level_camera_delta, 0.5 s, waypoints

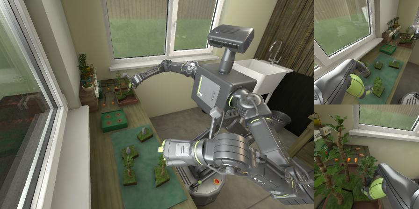R -234 634 1116, -47 88 4, 2 -4 100, 5, tips 15 35 124, 24 54 126, 7 56 125, -10 43 56, -22 42 51. L 72 414 309, 4 88 47, 99 3 -15, 27, tips 15 -26 124, 24 -67 125, 6 -68 125, -10 -40 66, -21 -39 60. Base. Camera 707, 2 58 82, 100 -3 0

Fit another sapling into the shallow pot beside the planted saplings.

R504508504500500500495t502513496i499495498m499491495r500500500l501499500 L500500500500500500501t501500500i500499500m500500500r500500499l500500500 B500500500
